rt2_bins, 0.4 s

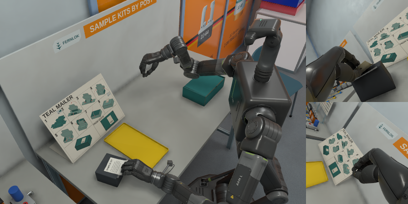R 497 -184 343, 36 7 -93, 91 20 37, 0, tips 15 43 124, 21 53 126, 4 50 125, -12 50 122, -28 53 109. L 551 212 96, 86 -21 -47, -46 11 -88, 0, tips 16 -42 124, 21 -54 125, 4 -52 126, -12 -49 120, -27 -50 110. Base. Camera 337 902 1125, 8 -74 -66, -100 -10 -2

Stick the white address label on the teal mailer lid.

0 128 128 128 128 128 128 255 128 128 128 128 128 128 128 128 128 128 128 128 128 128 128 108 133 175 128 128 128 255 128 128 128 128 128 128 128 128 128 128 128 128 128 128 128 128 128 128
